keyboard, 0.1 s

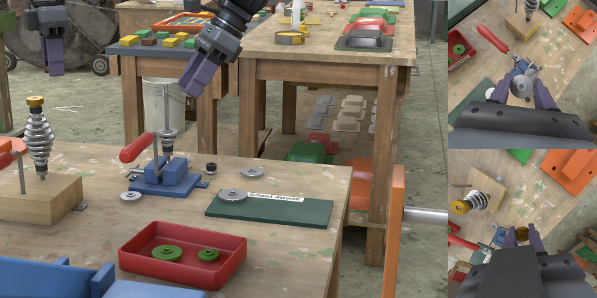R -333 281 1289, 0 100 0, -47 0 88, 27. L -65 305 1241, -53 83 -15, -29 -2 96, 48. Base. Camera 513, 0 33 94, 100 0 0

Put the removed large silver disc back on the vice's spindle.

R> x27 L> a13 r7 w5 q3 l1 x10
